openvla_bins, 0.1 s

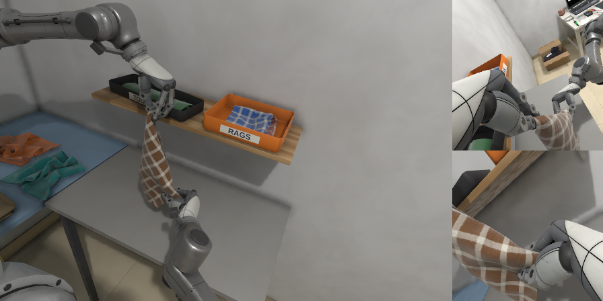R -178 131 775, -79 -19 58, 60 -41 69, 0, tips 17 42 134, 25 54 136, 6 51 135, -11 51 132. L -187 -97 676, -16 84 52, -97 -22 6, 0, tips 17 -43 135, 27 -52 135, 8 -55 137, -12 -51 132. Base. Camera 752, 13 -81 -57

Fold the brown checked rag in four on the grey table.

131 128 127 124 128 121 0 128 128 128 128 128 128 128 128 128 128 128 128 125 130 128 129 120 123 0 128 128 128 128 128 128 128 128 128 128 128 128 128 128 128
